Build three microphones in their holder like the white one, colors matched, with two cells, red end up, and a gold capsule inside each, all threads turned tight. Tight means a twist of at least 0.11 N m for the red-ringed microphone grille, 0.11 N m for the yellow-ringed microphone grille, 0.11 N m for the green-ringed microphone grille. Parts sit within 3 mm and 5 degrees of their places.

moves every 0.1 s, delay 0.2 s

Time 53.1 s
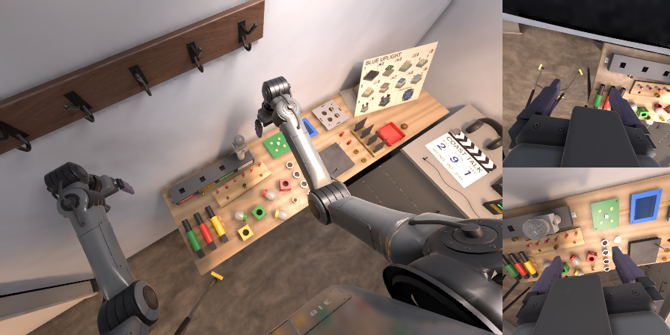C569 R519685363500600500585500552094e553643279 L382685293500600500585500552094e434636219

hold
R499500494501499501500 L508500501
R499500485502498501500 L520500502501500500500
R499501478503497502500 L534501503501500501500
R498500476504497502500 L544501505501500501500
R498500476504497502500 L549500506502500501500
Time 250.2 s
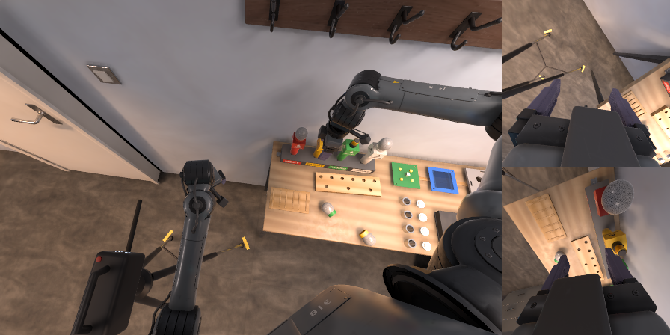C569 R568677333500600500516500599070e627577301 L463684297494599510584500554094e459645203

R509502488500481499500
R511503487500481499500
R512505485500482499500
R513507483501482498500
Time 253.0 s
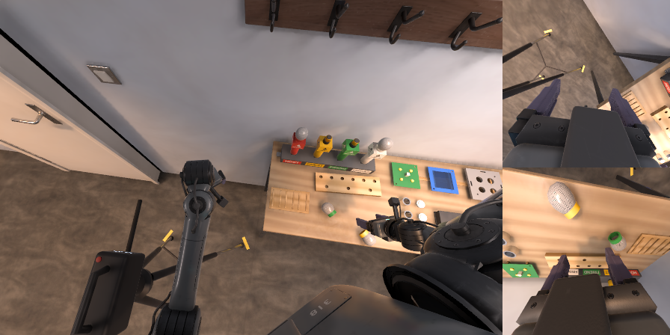C569 R615711272491594534404500473070e640583283 L463684297494599510584500554094e459645203

R514513477504482502500
R513513480504484502500
R510514484502488501500
R506514491501493501500
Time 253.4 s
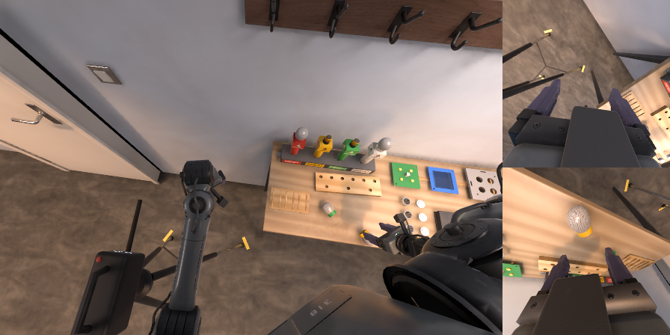C569 R622717262478591535415500448070e638595279 L463684297494599510584500554094e459645203

R503509496501497500500
hold
R500500500500500500500
hold
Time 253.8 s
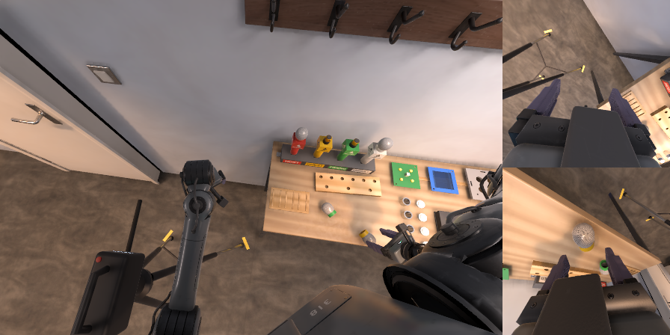C569 R624722259474590535420500440070e637600277 L462684297494599510584500554094e459645203

hold
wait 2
R501510500500499500500
R501520500500498500500
R499524499500498500500
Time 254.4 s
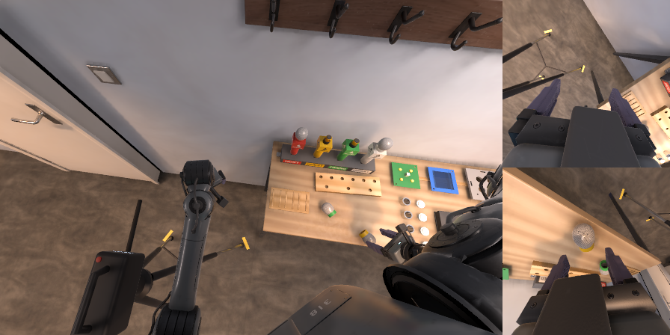C569 R624724259473590535421500439070e637601277 L463684297494599510584500554094e459645203

R500524500
R500523501
R500520500
R500511499
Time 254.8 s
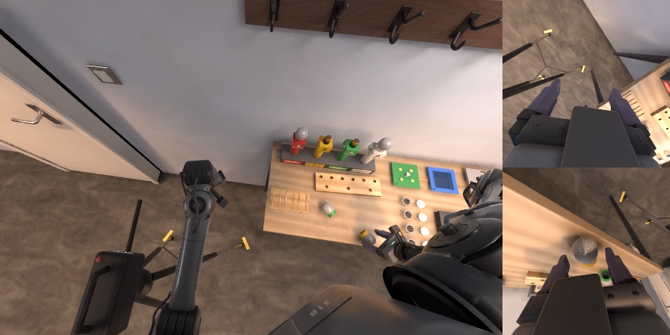C569 R624734259472590534422500438070e633610273 L463684297494599510584500554094e459645203

R500503500
hold
R500500500500500500474
hold
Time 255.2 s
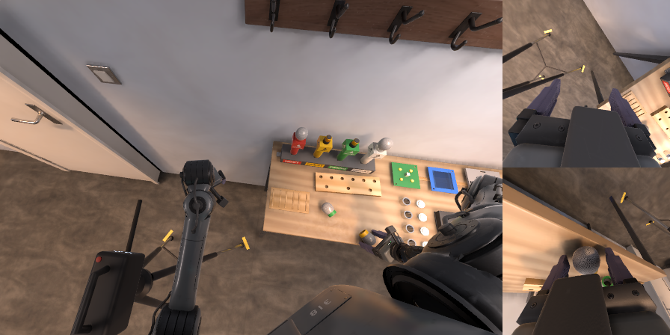C569 R624737259473590534422500438070e633612272 L463684297494599510584500554094e459645203

hold
hold
hold
hold
hold
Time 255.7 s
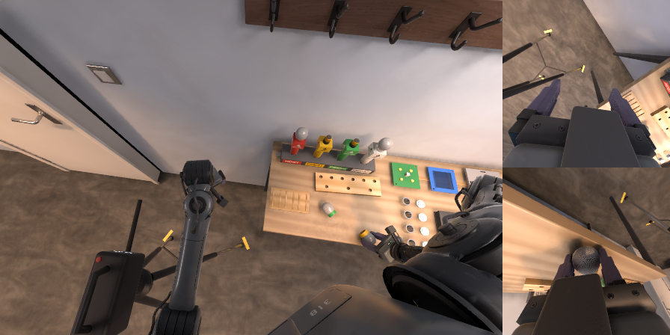C569 R624737259473590534422500438046e633612272 L463684297494599510584500554094e459645203

R500500500500500500496
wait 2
R500486501500501499500
R499474503499503499500
R498475511496508498500
R493481516493513497500
R490484518492516496500
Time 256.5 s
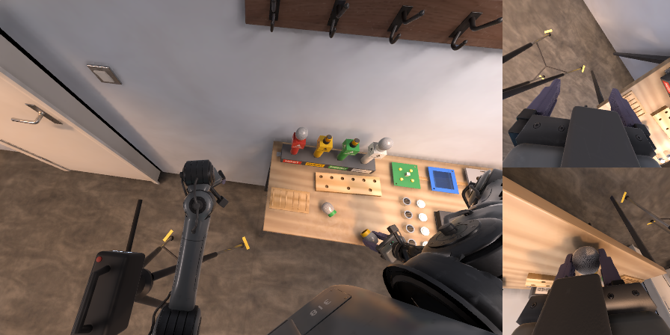C569 R624730260476591534419500441046e636603277 L463684297494599510584500554094e459645203

R491486518492516496500
R491487518491516496500
R491486517491516497500
R491486517491517498500
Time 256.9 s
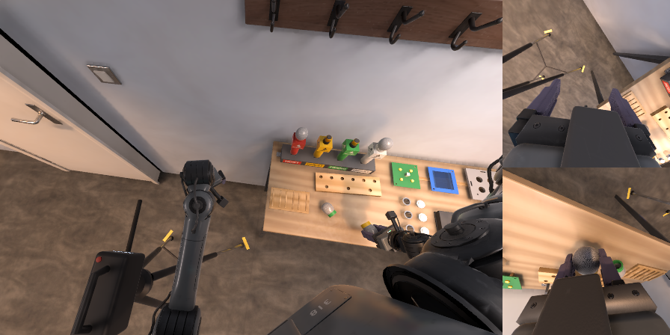C569 R620723267489596527408500462046e638588283 L463684297494599510584500554094e459645203

R491487517491517498500
R490487518491516498500
R490486517490516499500
R490486517490516500500
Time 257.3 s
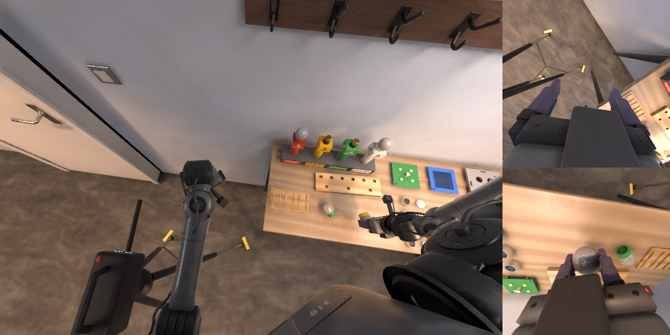C569 R616717275498599516401500487046e640577285 L463684297494599510584500554094e459645203

R490486517490516500500
R489486516490517501500
R489486516491517502500
R489486517491516502500
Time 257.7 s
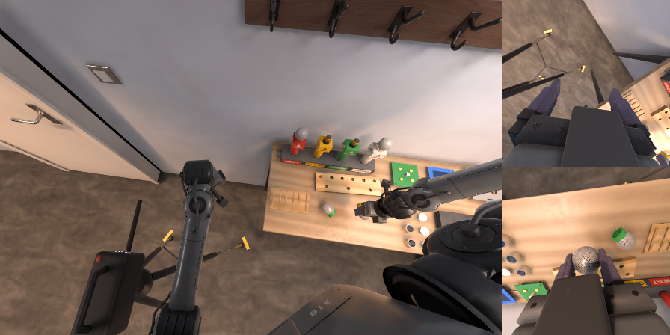C569 R611711283500600501401500512046e640570286 L462684297494599510584500554094e459645203

R489486517491516502500
R488486517491517503500
R488486517491517504500
R487485518492516505500
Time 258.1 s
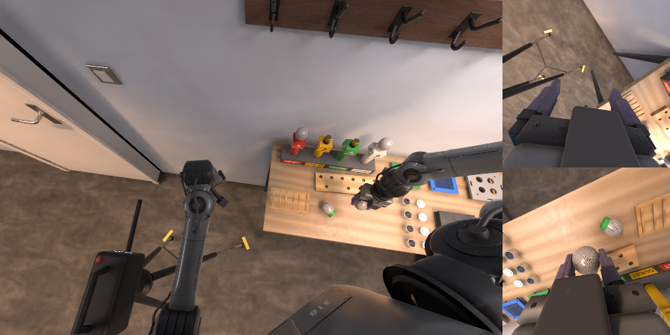C569 R606704291495599488407500537046e640568286 L463684297494599510584500554094e459645203

R487485519492516505500
R487486518492516505500
R486486518493516506500
R486485519494517507500
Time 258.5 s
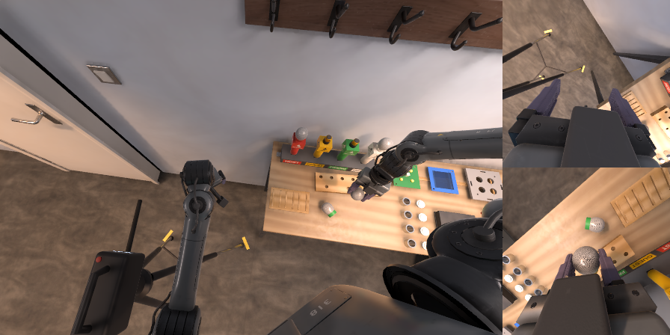C569 R600698299484596478420500560046e640567286 L463684297494599510584500554094e459645203

R487485519494517507500
R487485519494516507500
R486485520495516508500
R486485521495516508500
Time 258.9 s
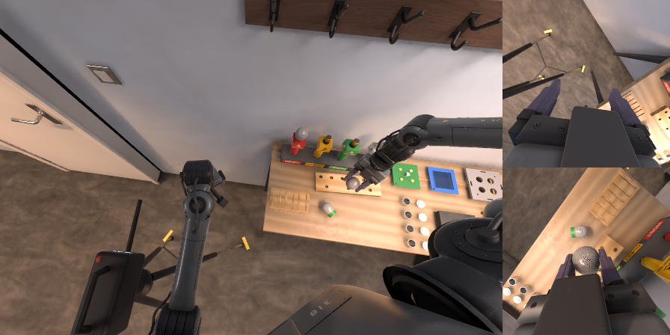C569 R594691307468591474438500578046e640566286 L463684297494599510584500554094e459645203

R487485520496516508500
R487484520497517508500
R487484521497517509500
R486485522497516510500
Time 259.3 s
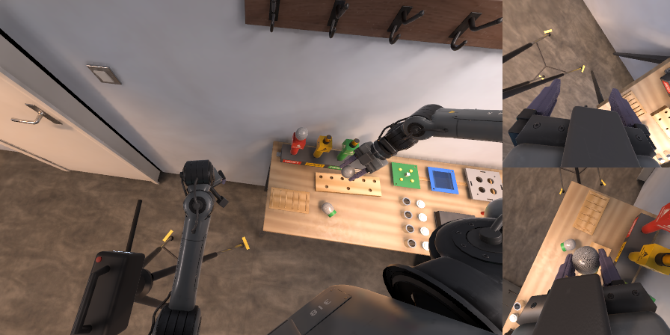C569 R587684316451585478460500591046e640565285 L462684297494599510584500554094e459645203

R486485522498516509500
R487484521499517509500
R488484521499517509500
R488485522500516510500
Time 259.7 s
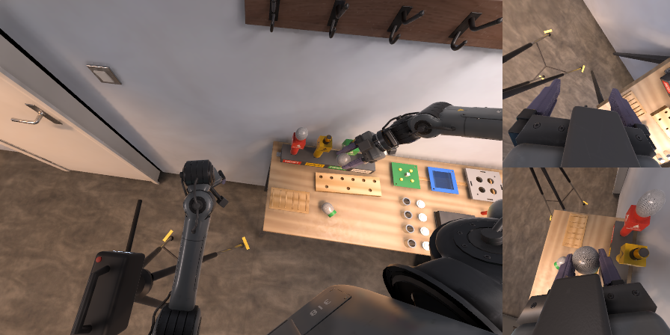C569 R581677326436576490484500599046e641563284 L462684297494599510584500554094e459645203

R488486523501516510500
R491489523501517509500
R494494524501517509500
R497500525502517509500
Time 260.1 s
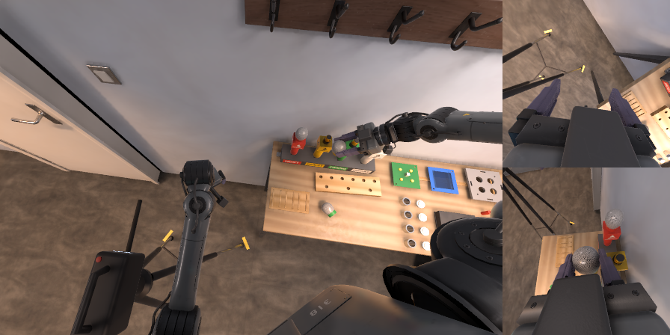C569 R576671335425566507510500600046e642563283 L463684297494599510584500554094e459645203

R499505526503517509500
R501509525504516509500
R502510523504515508500
R502509516503511505500
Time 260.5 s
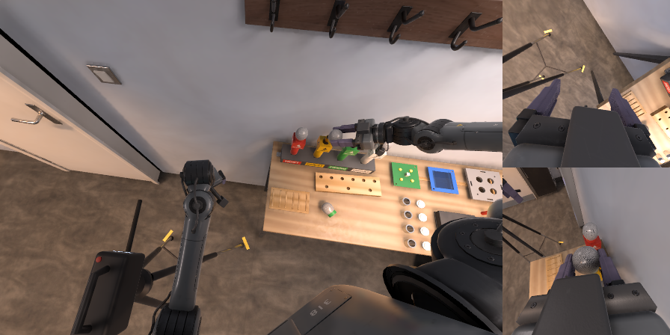C569 R575671347421554529535500594046e640569286 L463684297494599510584500554094e459645203

R501508508502506503500
R501506504
R501503502500501500500
R500501501
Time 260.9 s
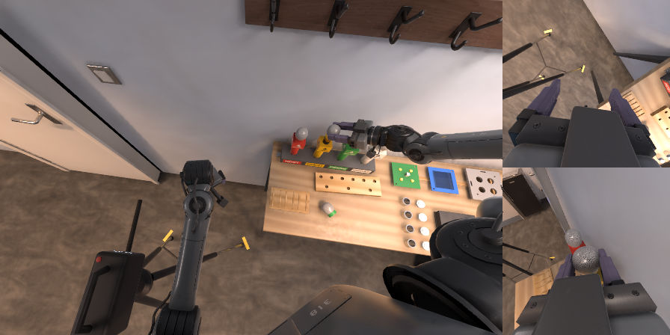C569 R575675353422547542547500588046e638574289 L463684297494599510584500554094e459645203

hold
hold
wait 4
R501508500501500501500
R501515501
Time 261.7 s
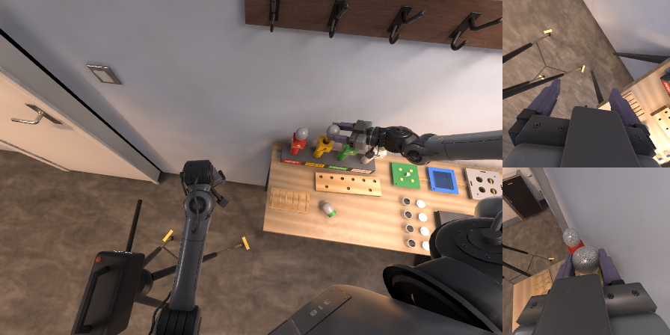C569 R575676353423547542548500588046e638575289 L463684297494599510584500554094e459645203

R500516500
R500513500
R501510500
R500507500
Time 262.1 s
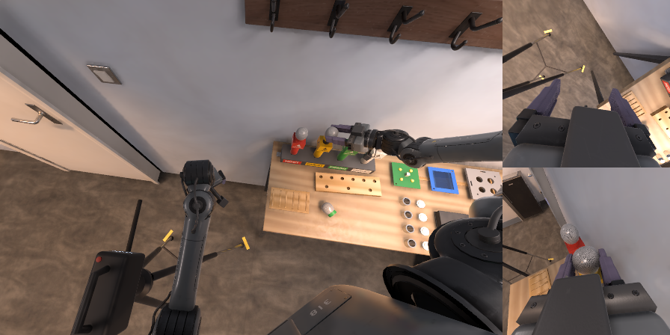C569 R575682353422546542548500588046e635580291 L463684297494599510584500554094e459645203

R500504500
hold
R501504498
hold
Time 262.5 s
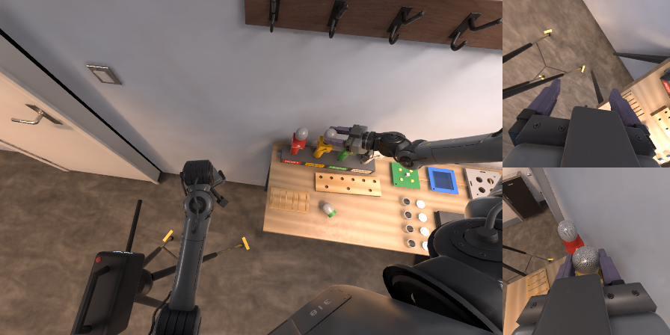C569 R575683354422546543548500588046e634582292 L463684298494599510584500554094e459645203

R501503498
R501497498
R501490499
R500484501
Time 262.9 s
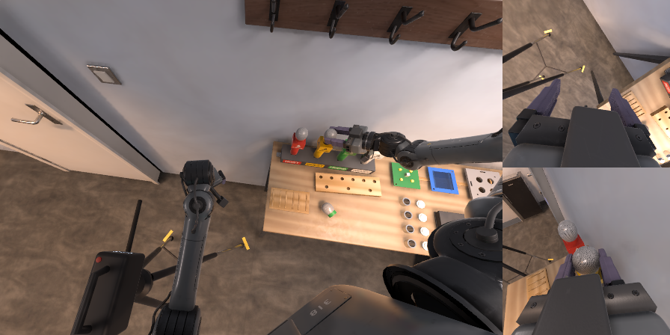C569 R576683353422546543548500588046e635581291 L462684297494599510584500554094e459645203

R500484500
R500490500
R500497500
hold
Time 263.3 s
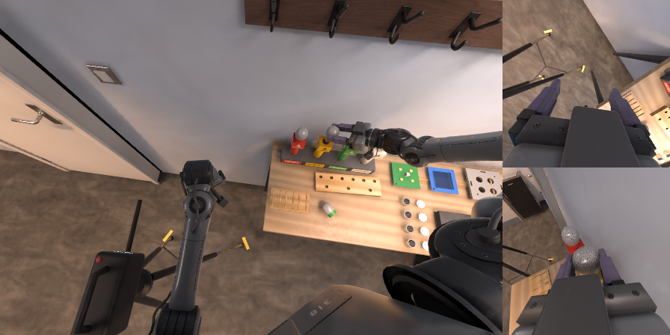C569 R576677353422547543548500588046e637576290 L463684297494599510584500554094e459645203

hold
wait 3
R500500501502500503500
R500502501503500505500
R499507499503500504500
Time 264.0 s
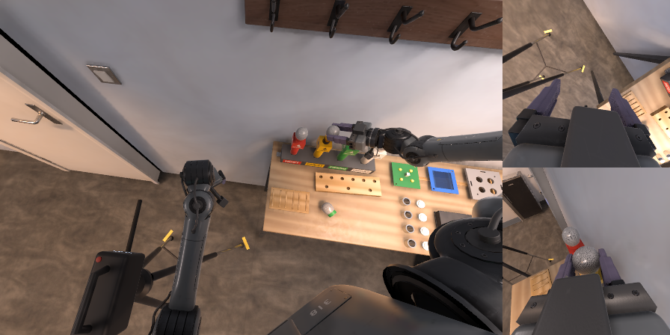C569 R576677353421545543548500588046e636577290 L463684297494599510584500554094e459645203

R499512499502500503500e491515507
R499512500e491513507
R499509501
R501508500
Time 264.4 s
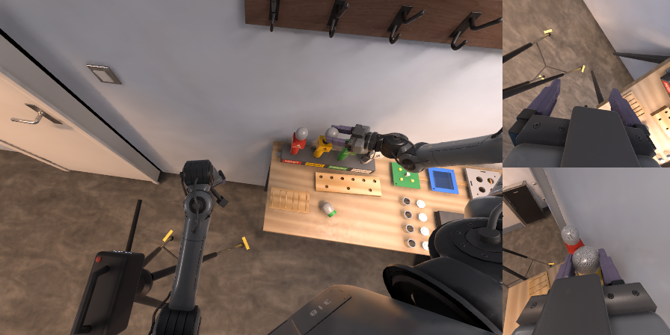C569 R575681353419540544548499588046e633584293 L462683297494599510584500554094e459645203

R501507500
hold
R500501500
R500500500
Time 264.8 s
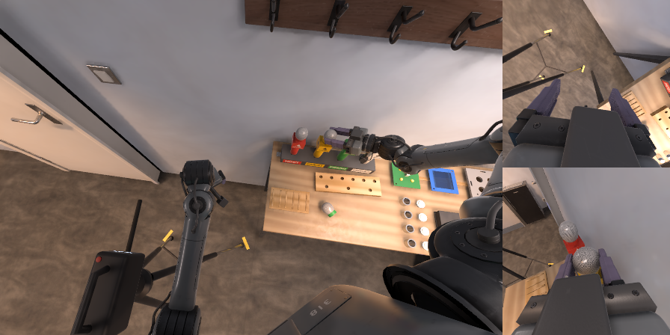C569 R575684353419540544548499588046e632586293 L462684297494599510584500554094e459645203

hold
hold
R500502500
R500504500500500500514
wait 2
